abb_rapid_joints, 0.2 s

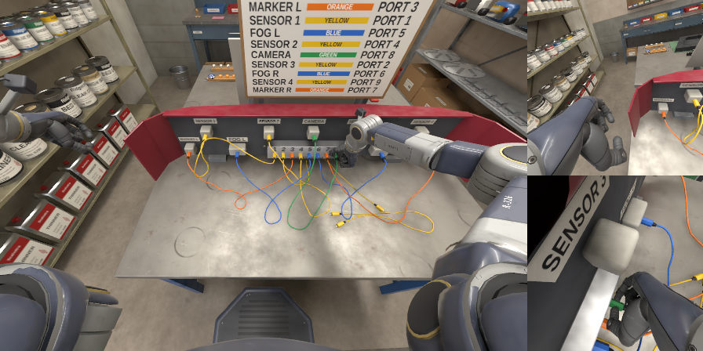R joints 41 87 -110 62 -95 56 -51, 644 -292 870, 37 53 -76, -1 -82 -58, 2, tips 17 35 105, 19 58 107, 7 45 63, -10 43 56, -22 42 51. L joints 84 73 -53 97 -109 85 -142, 473 446 1104, 19 -32 -93, -87 -50 0, 15, tips 18 -26 106, 17 -69 107, 6 -44 74, -10 -41 66, -22 -40 59. Torso joints 582. Base. Head 0 52. Camera 109 0 1436, 61 0 -79, 0 -100 0
T_ROB_R: MoveAbsJ [41.3,86.5,-110.0,62.0,-95.0,56.5,-51.1], vmax, fine, tool0;
T_ROB_R: g_MoveTo 1.6;
T_ROB_R: Set_thumb [17.4,35.0,105.3];
T_ROB_R: Set_index [18.9,57.9,107.3];
T_ROB_R: Set_middle [6.7,45.3,62.8];
T_ROB_R: Set_ring [-10.4,43.5,56.0];
T_ROB_R: Set_little [-22.0,41.7,51.0];
T_ROB_L: MoveAbsJ [84.3,73.2,-52.8,97.0,-109.3,85.3,-142.0], vmax, fine, tool0;
T_ROB_L: g_MoveTo 15.2;
T_ROB_L: Set_thumb [17.6,-25.8,106.0];
T_ROB_L: Set_index [17.3,-68.6,107.5];
T_ROB_L: Set_middle [6.3,-43.5,74.3];
T_ROB_L: Set_ring [-9.9,-40.6,66.1];
T_ROB_L: Set_little [-21.6,-39.5,59.3];
Set_torso [581.6];
Set_base [0.0,0.0,0.0];
Set_head [-0.1,52.0];

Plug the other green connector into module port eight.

T_ROB_R: MoveAbsJ [42.5,86.9,-110.3,64.1,-95.4,56.3,-50.3], vmax, fine, tool0;
T_ROB_R: g_MoveTo 0.0;
T_ROB_R: Set_thumb [20.4,52.3,96.1];
T_ROB_R: Set_index [22.0,39.4,94.9];
T_ROB_R: Set_middle [6.7,45.3,62.9];
T_ROB_R: Set_ring [-9.8,43.1,55.5];
T_ROB_R: Set_little [-22.2,41.6,51.0];
T_ROB_L: MoveAbsJ [84.6,73.1,-52.7,97.3,-109.2,85.4,-142.0], vmax, fine, tool0;
T_ROB_L: Set_index [17.2,-69.3,107.6];
T_ROB_L: Set_middle [6.3,-43.5,74.4];
T_ROB_L: Set_ring [-10.0,-40.7,65.5];
T_ROB_L: Set_little [-21.2,-39.6,59.1];
Set_base [0.1,0.0,0.0];
Set_head [-0.3,52.0];
